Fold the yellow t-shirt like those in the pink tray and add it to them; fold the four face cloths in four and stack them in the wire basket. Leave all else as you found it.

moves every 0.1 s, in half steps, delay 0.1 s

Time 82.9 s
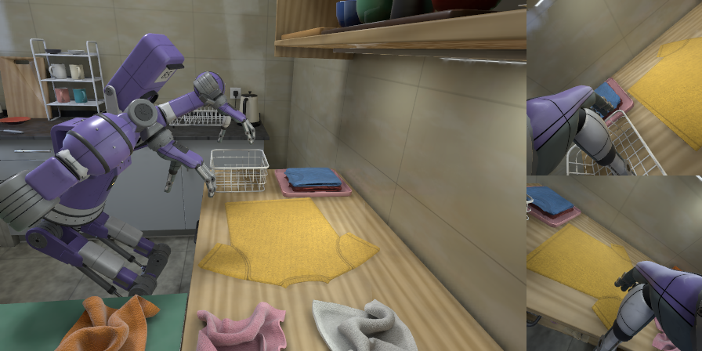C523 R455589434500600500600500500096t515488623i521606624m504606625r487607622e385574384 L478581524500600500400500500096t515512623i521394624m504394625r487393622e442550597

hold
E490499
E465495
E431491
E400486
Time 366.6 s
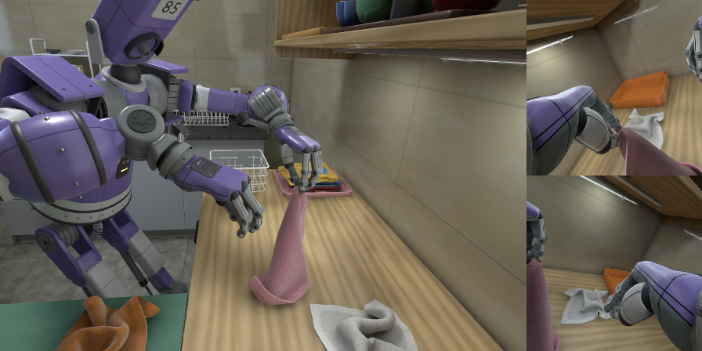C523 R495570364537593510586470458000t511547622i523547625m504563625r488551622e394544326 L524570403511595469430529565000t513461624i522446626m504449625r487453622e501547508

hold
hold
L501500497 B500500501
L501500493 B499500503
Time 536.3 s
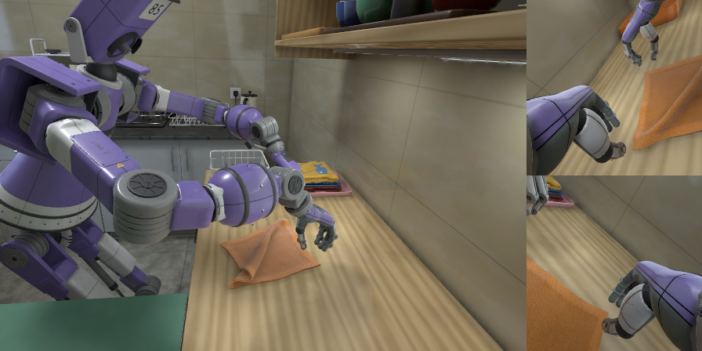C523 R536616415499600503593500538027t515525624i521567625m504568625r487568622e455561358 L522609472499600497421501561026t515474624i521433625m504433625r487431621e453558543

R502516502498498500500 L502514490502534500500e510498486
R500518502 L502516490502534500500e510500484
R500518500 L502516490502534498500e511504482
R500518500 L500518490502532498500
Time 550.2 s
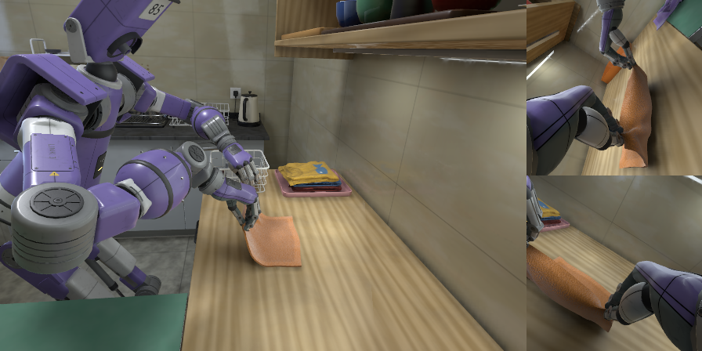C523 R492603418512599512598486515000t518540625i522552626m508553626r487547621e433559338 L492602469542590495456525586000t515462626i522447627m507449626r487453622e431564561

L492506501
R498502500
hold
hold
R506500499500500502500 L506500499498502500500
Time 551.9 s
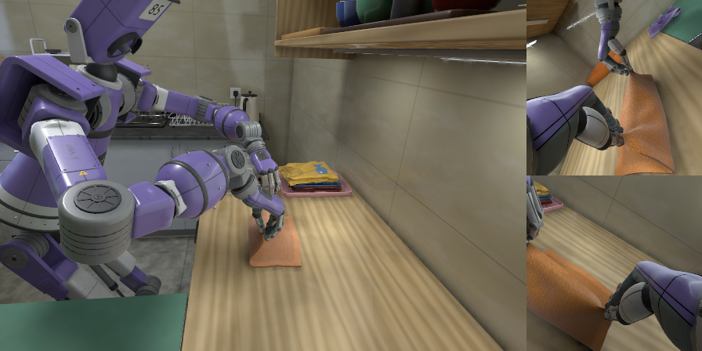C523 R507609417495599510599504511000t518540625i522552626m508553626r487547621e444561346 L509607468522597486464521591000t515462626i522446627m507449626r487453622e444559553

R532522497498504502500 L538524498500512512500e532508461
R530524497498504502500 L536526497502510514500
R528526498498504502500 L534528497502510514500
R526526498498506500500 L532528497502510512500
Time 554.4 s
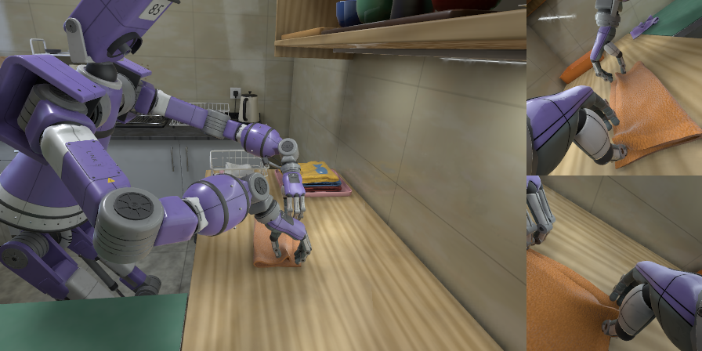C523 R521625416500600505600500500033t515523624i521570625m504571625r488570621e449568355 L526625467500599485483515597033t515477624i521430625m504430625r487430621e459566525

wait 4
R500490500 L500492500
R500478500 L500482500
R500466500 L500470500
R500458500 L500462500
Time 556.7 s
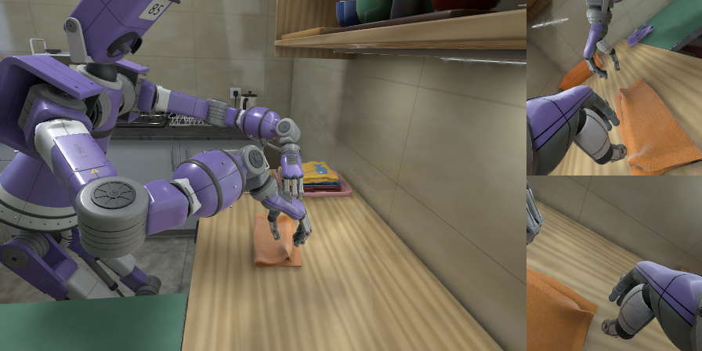C523 R519607410500600505600500495031t515524624i521570625m504571625r488570622e447561349 L523609464501599490488510599032t515477624i521430626m504430625r487430621e460557530

L500500500
hold
hold
R498496490498502500500 L497500492t500505500i500494500m500494500r500494500
R495492479498504500500 L492500485502502500500t500511500i500489500m500489500r500488500
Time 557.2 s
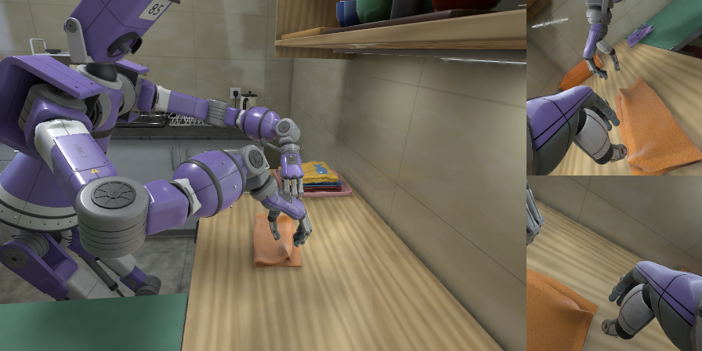C523 R519607410500600505600500495031t515524624i521570625m504571625r488570622e447561349 L523609464501599490488510599032t515477624i521430626m504430625r487429621e460557530

R493488467498506500500 L486500478t500515500i500485500m500485500r500486500
R491486457498508500500e482480476 L484502472502502502500r500489500
R490484447498510500500e475476469 L479504467504504501500
R487484439498510500500 L478506461504506499500r500498500
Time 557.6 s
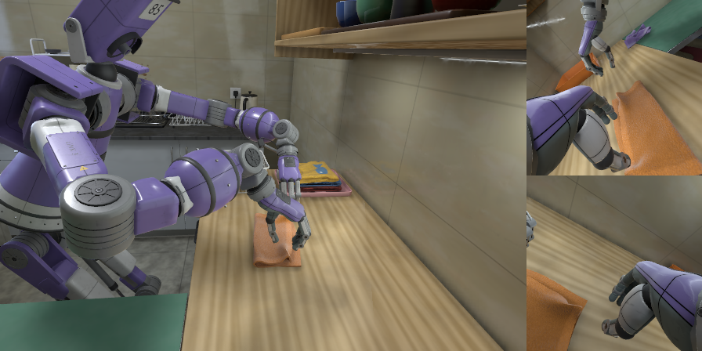C523 R517605402501600503600500490031t515524624i521570625m504571625r488570622e444559345 L520609459501600492489508599062t515492624i521415626m504415625r487414622e461557530

R484486436498510500500 L478508459504506499500
R484490436498510500500 L478512461504506501500
R482492434498508502500 L476516461506506501500
R482492436498508502500 L478520465506506501500
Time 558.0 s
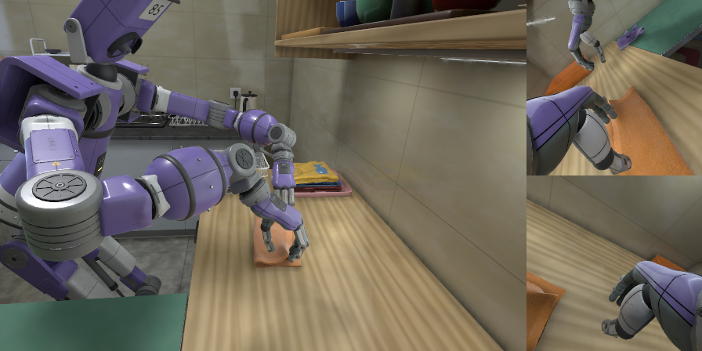C523 R514602388501600502599500483031t515524624i521570625m504571625r488570622e437554338 L515611450500600495494505600064t515493624i521414626m504414625r487413622e462558526

R482492436498508500500 L486530472506508501500
R480494434498510500500 L491540481506508501500
R480496434498510500500 L495544493504504499500e501512482
R480496438498508500500 L498544498e498514490
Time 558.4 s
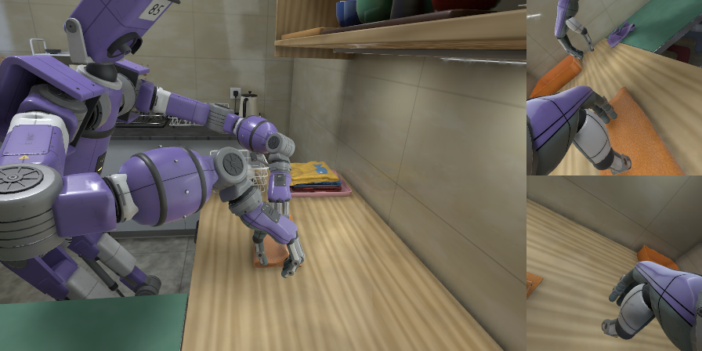C523 R510600374500600501597500476031t515524624i521570625m504571625r488570622e428550333 L512618445499600500499500600064t515493624i521414626m504414625r487413622e463560520

R481498444498506500500 L500542500e497518490
R483498452500506500500 L500538500
R488498461500506500500 L502528502
R490500471 L500520500
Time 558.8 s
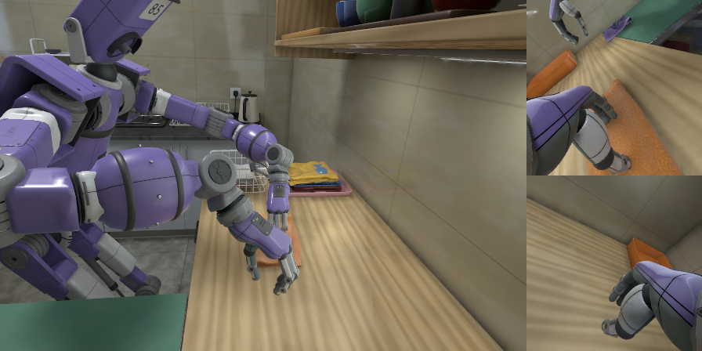C523 R506600363500600500596500472031t515524624i521570625m504571625r488570622e420545329 L512627445500600500499500600064t515493624i521414626m504414625r487413622e462563518

L500510500
hold
R500500500
hold
Lt500496501i500502500m500502501r500503500
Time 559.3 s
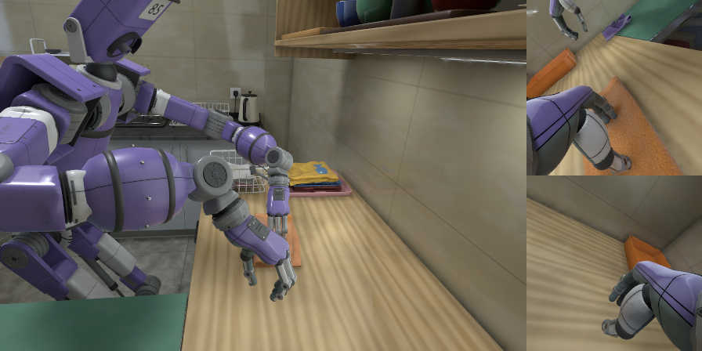C523 R505600360500600500596500471031t515524624i521570625m504571625r488570622e417543328 L512628445500600500499500600064t515493624i521414626m504414625r487413622e462565518

Lt500494501i500504500m500505501r500505500
Lt500494500i500504500m500505500r500505500
Lt500497500i500505500m500505500r500505500
Lt500497500i500505500m500505500r500505500
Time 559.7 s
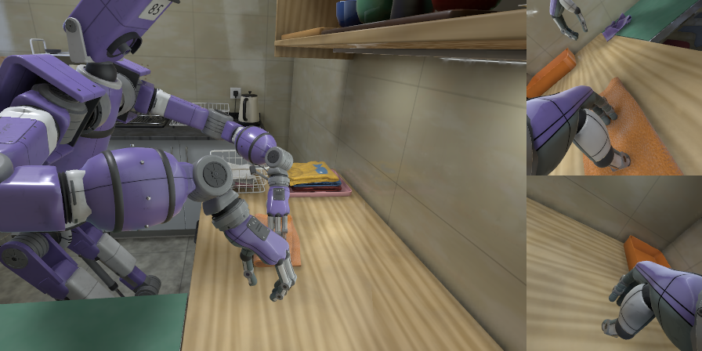C523 R505600360500600500596500471031t515524624i521570625m504571625r488570622e417543328 L512628445500600500499500600057t515489625i521417626m504418625r487418622e462565518

Lt500496500i500505500m500505500r500505500
Li500505500m500505500r500505500
Li500505500m500505500r500505500
Lt500496500i500506500m500505500r500505500
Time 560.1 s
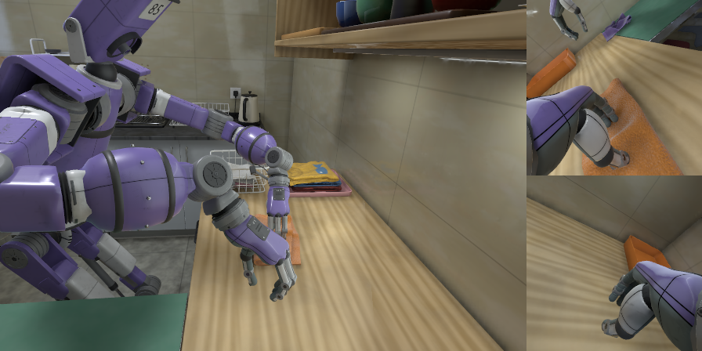C523 R505600360500600500596500471031t515524624i521570625m504571625r488570622e417543328 L512628445500600500499500600048t515487625i521423626m504424625r487425622e462565518

Lt500496500i500506500m500505500r500505500
Lt500495500i500506500m500505500r500505500
Lt500494500i500506500m500505500r500505500
Li500506500m500505500r500505500
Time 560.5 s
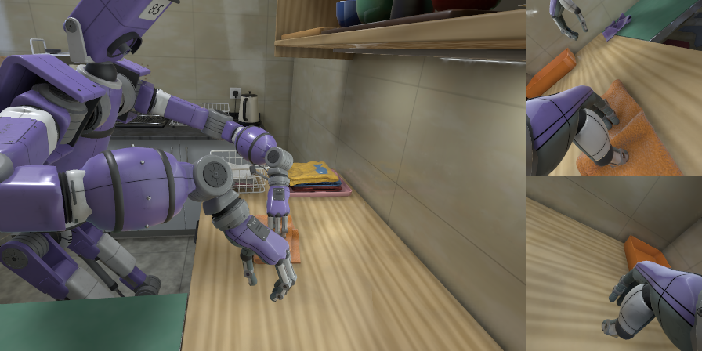C523 R505600360500600500596500471031t515524624i521570625m504571625r488570622e417543328 L512628445500600500499500600039t514483625i521429626m504429625r487431622e462565518

Lt501494500i500507500m500505500r500505500
Lt501493500i500507500m500505500r500505500
Lt500493500i500507500m500505500r500505500
Lt500492499i500508499m500505500r500505500
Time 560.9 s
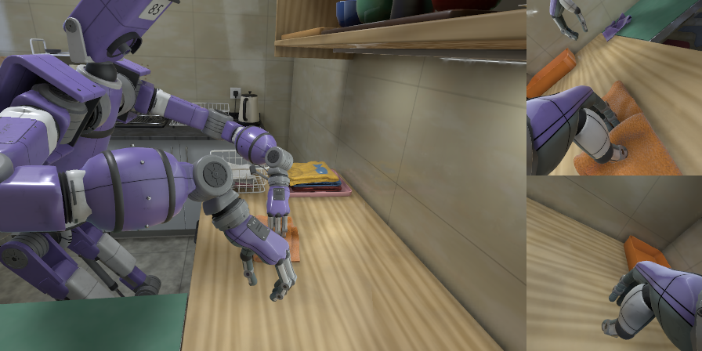C523 R505600360500600500596500471031t515524624i521570625m504571625r488570622e417543328 L512628445500600500499500600028t515478625i521436626m504435625r487437622e462565518

Lt500492499i500508499m500505500r500505500
Lt500493499i500507499m500505500r500505500
Lt500494500i500506500m500505500r500506500
Lt500494500i500506500m500506500r500506500
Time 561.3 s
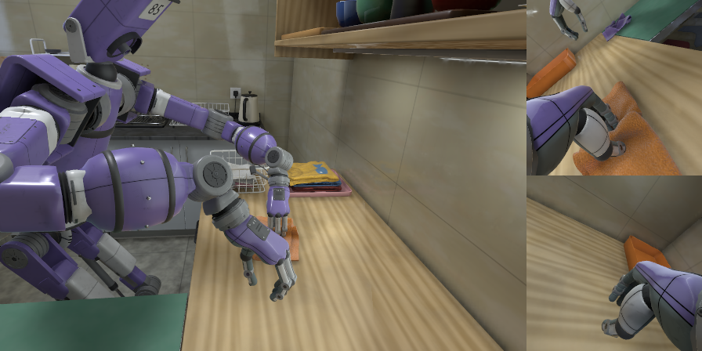C523 R505600360500600500596500471031t515524624i521570625m504571625r488570622e417543328 L512628445500600500499500600016t515472625i521443626m504440626r487443622e462565518

Lt500493499i500507499m500506499r500506500
Lt500497499i499509498m500506499r500506500
Lm500506499r500506499
Li499503499m500506500
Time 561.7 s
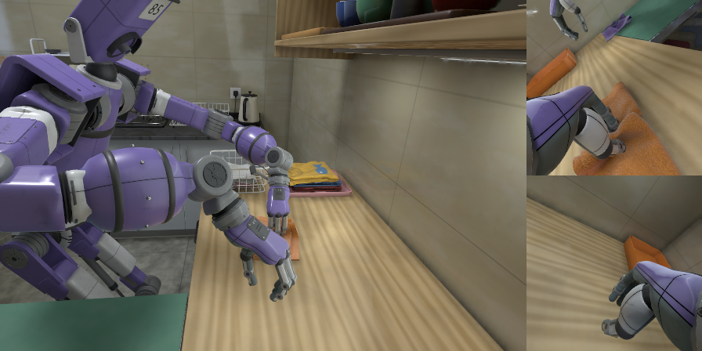C523 R505600360500600500596500471031t515524624i521570625m504571625r488570622e417543328 L512628445500600500499500600011t515472625i521447626m504446626r487450622e462565518

Lm500506499
Lm500506499
Lt502479495i499511496m501505497
Lt504464487i498520491m501508495
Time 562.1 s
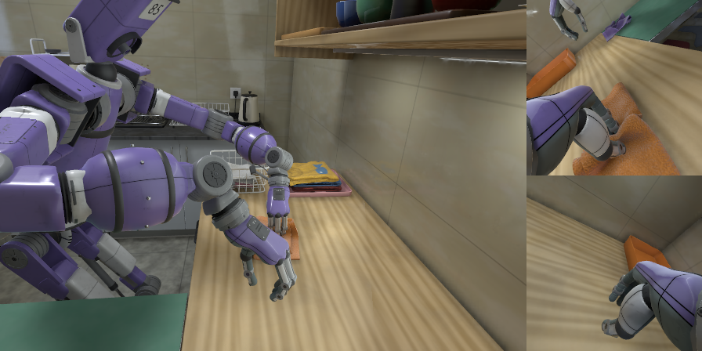C523 R505600360500600500596500471031t515524624i521570625m504571625r488570622e417543328 L512628445500600500499500600009t514474625i521450626m504450626r487453621e462565518

Lt506454477i497526486m501512492
hold
Lt506456478
Lm499513493
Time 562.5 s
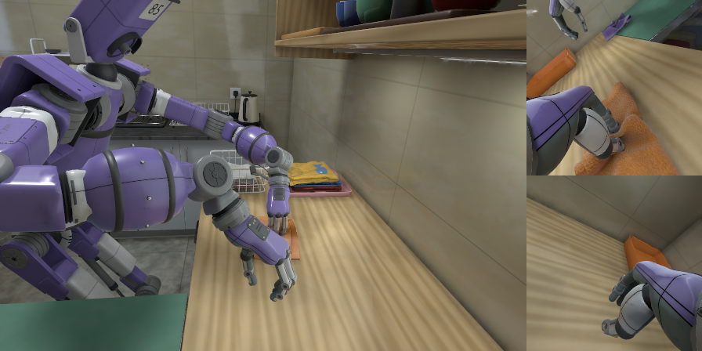C523 R505600360500600500596500471031t515524624i521570625m504571625r488570622e417543328 L512628445500600500499500600004t515470625i522451625m507450625r487453621e462565518

Lt506456478m498514493
hold
Lt506455477
Lm500514492
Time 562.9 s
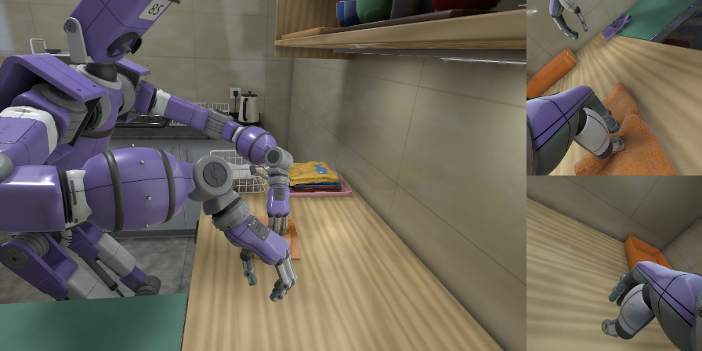C523 R505600360500600500596500471031t515524624i521570625m504571625r488570622e417543328 L512628445500600500499500600004t515469625i522451625m505450626r487453621e462565518

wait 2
L498496500
L498486500
L500476500
L500466500
L500456500
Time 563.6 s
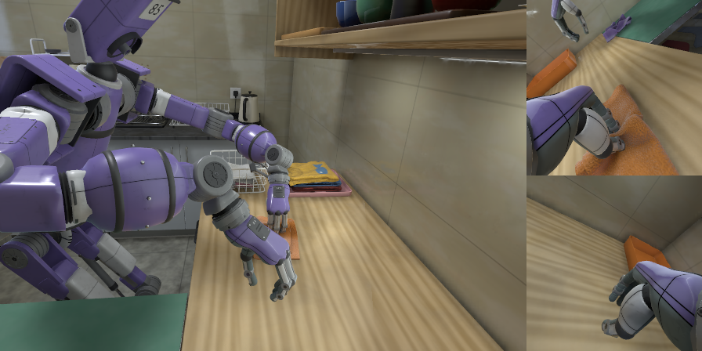C523 R505600360500600500596500471031t515524624i521570625m504571625r488570622e417543328 L512624445500600500499500600004t515469625i522450625m505450626r487453621e462563519

L500452500
L500450500
L500450500e507470509
L500450500e507468507
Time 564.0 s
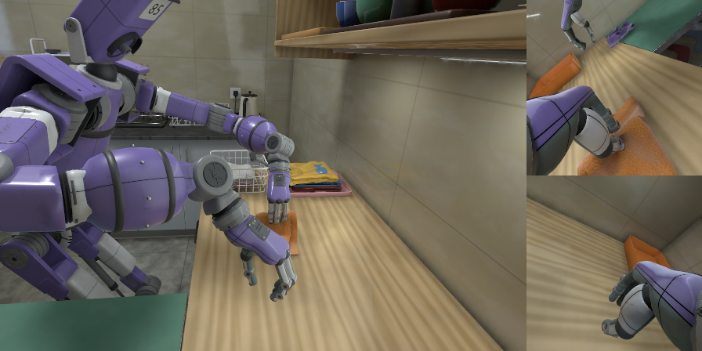C523 R505600360500600500596500471031t515524624i521570625m504571625r488570622e417543328 L512616445500600500499500600004t515469625i522450625m505450626r487453621e463559521

L500450500e505472507
L500448500e505474505
L500450500e505474505
L500450500
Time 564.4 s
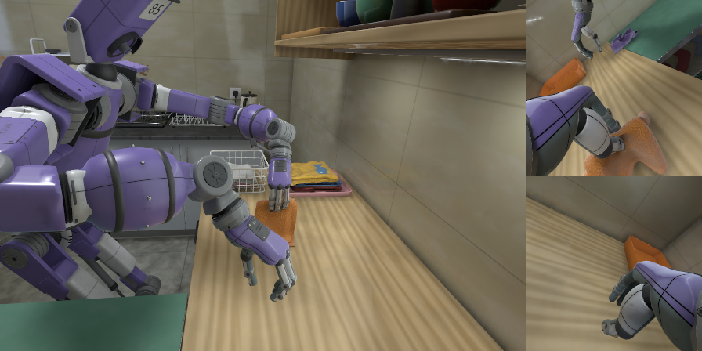C523 R505600360500600500596500471031t515524624i521570625m504571625r488570622e417543328 L512603445500600500499500600004t515469625i522450625m505450626r487453621e465551523

L500452500
L500454500
L500462500
L500470500
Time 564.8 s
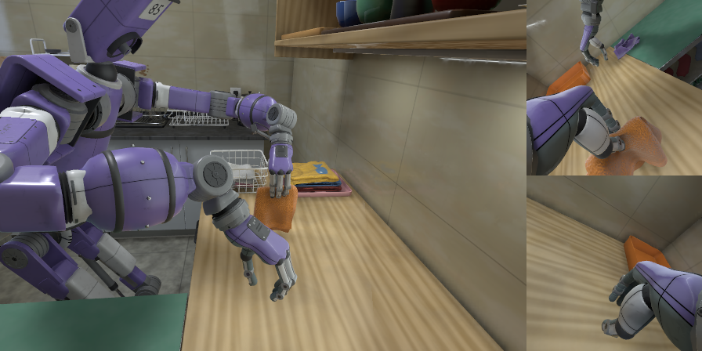C523 R505600360500600500596500471031t515524624i521570625m504571625r488570622e417543328 L512593445500600500499500600004t515469625i522450625m505450626r487453621e465547523

L500480500
L500488500
hold
hold
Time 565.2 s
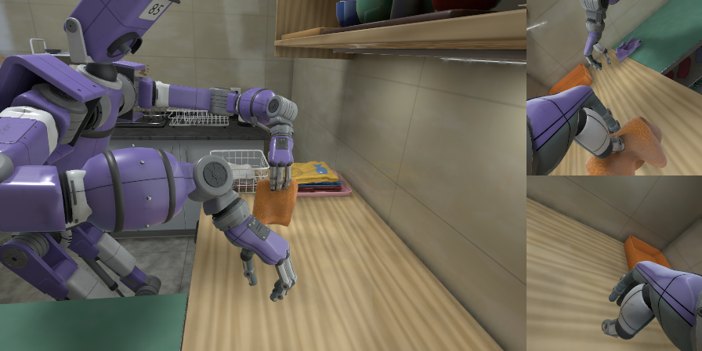C523 R505600360500600500596500471031t515524624i521570625m504571625r488570622e417543328 L512590445500600500499500600004t515469625i522450625m505450626r487453621e465546523

hold
hold
hold
hold
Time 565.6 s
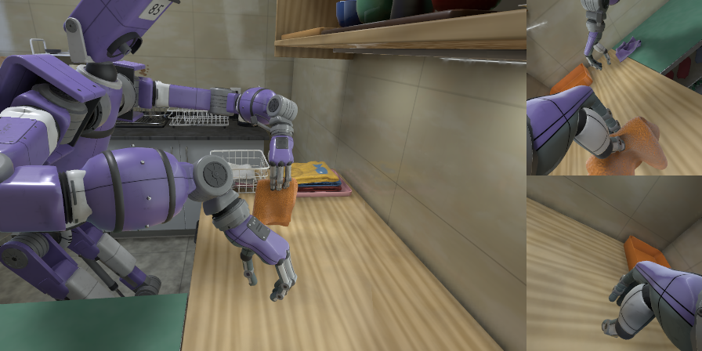C523 R505600360500600500596500471031t515524624i521570625m504571625r488570622e417543328 L512590445500600500499500600004t515469625i522450625m505450626r487453621e465546523

hold
hold
hold
hold
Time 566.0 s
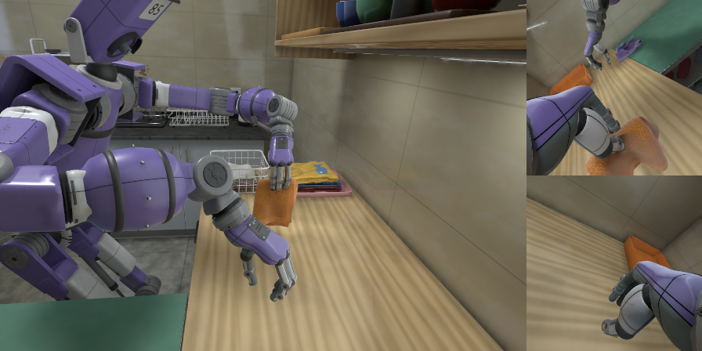C523 R505600360500600500596500471031t515524624i521570625m504571625r488570622e417543328 L512590445500600500499500600004t515469625i522450625m505450626r487453621e465546523

hold
hold
hold
hold
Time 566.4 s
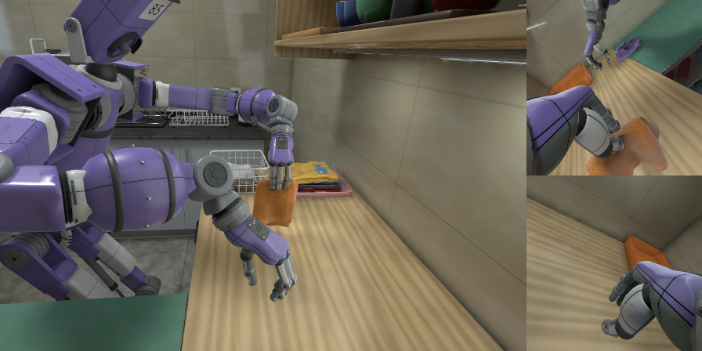C523 R505600360500600500596500471031t515524624i521570625m504571625r488570622e417543328 L512590445500600500499500600004t515469625i522450625m505450626r487453621e465546523

hold
hold
hold
hold
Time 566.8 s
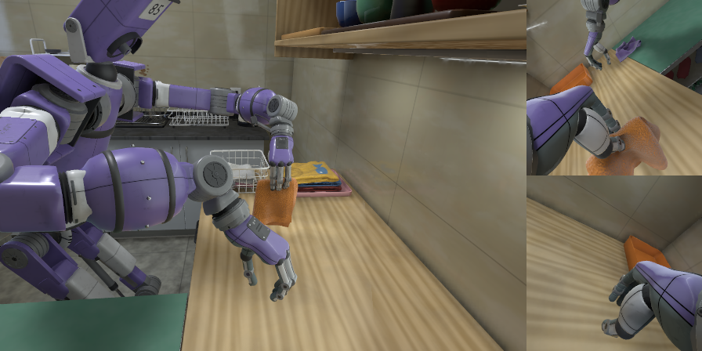C523 R505600360500600500596500471031t515524624i521570625m504571625r488570622e417543328 L512590445500600500499500600004t515469625i522450625m505450626r487453621e465546523

hold
hold
hold
hold
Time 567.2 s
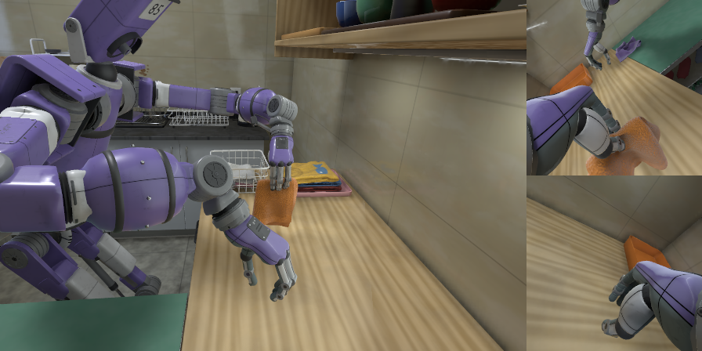C523 R505600360500600500596500471031t515524624i521570625m504571625r488570622e417543328 L512590445500600500499500600004t515469625i522450625m505450626r487453621e465546523

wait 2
L499492506
L496484515502500500500
L493474523
L492470528502498502500
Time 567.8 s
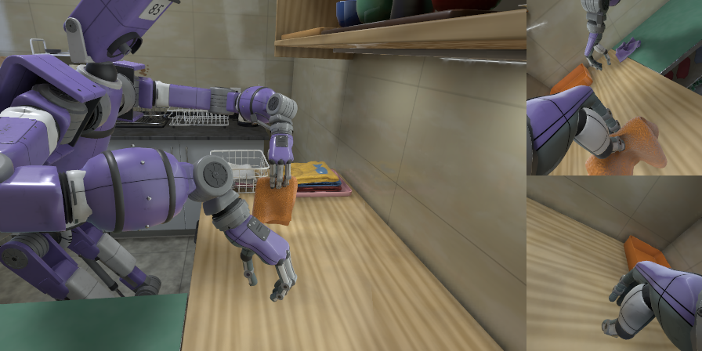C523 R505600360500600500596500471031t515524624i521570625m504571625r488570622e417543328 L512588447500600501499499600004t515469625i522450625m505450626r487453621e465545525

L489466534504498501500
L486462541e489472534
L483458549504498499500
R500500500 L482456557506498501500
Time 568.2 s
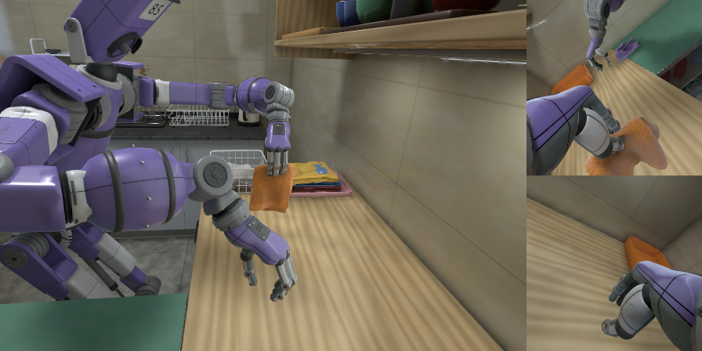C523 R505600360500600500596500471031t515524624i521570625m504571625r488570622e417544328 L509581454500600502498498600004t515469625i522450625m505450626r487453621e463541531

L478460568506498501500
L475468575506498501500
L472474581506496501500
L472476581504496501500e458484557
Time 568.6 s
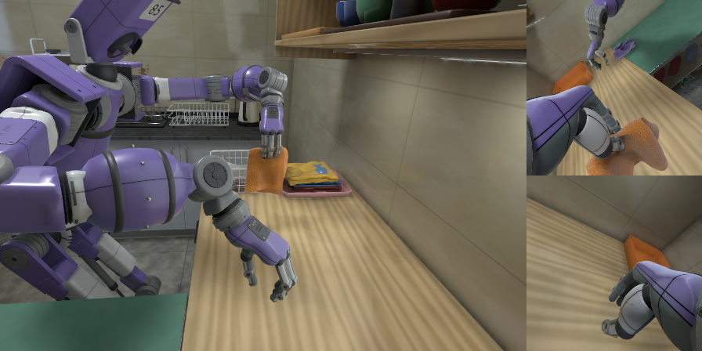C523 R505600360500600500596500471031t515524624i521570625m504571625r488570622e417544328 L504572470500600507496493600004t515469625i522451625m505450626r487453621e455536545

L470480583504496501500e452486558
L470484581504498501500e453490552
L470488581504498501500
L471488585504496501500
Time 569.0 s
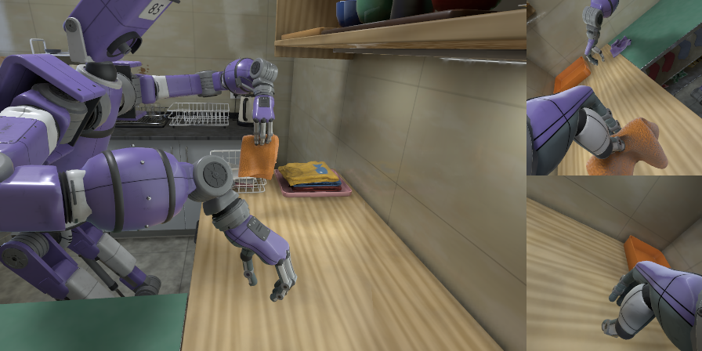C523 R505600360500600500596500471031t515524624i521570625m504571625r488570622e417543328 L499568486500600509493491599004t515469625i522451625m505450626r487453621e448534554

L470492583504496501500
L470494583504498501500
L471496585504498501500
L471498585504496501500
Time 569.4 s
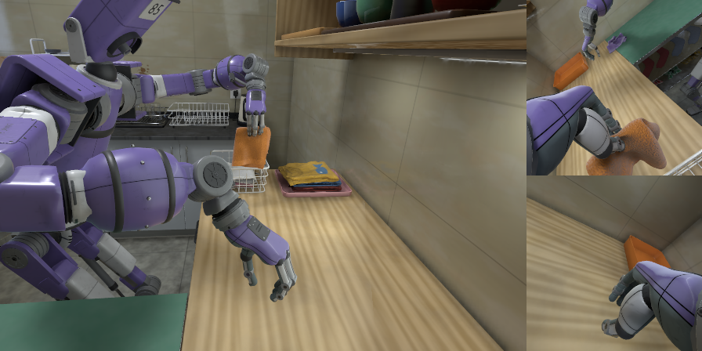C523 R505600360500600500596500471031t515524624i521570625m504571625r488570622e417543328 L491566506499599512491488599004t515469625i522451625m505450626r487453621e433534566

L470500583504498501500e444494531
L470500583504498501500
L470500581504498501500
L468502584506498501500
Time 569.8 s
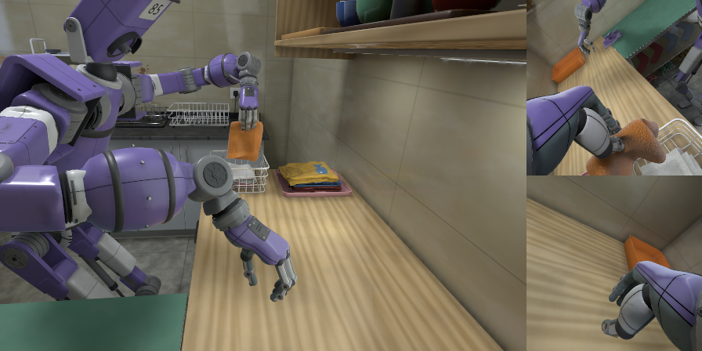C523 R505600360500600500596500471031t515524624i521570625m504571625r488570622e417543328 L485566525498599514489486598004t514469625i522451625m505450626r487453621e421534572

L470502583
L471502585504498501500
L474504581504498501500
L479508574506498501500
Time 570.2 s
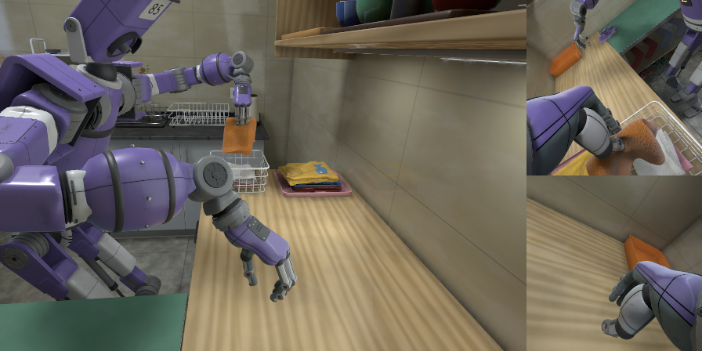C523 R505600360500600500596500471031t515524624i521570625m504571625r488570622e417543328 L479566540498599517488483598004t514469625i522451625m505450626r487453621e413534575

L485516561506498501500
L489524548506498501500
L495534533
L497538523504500501500
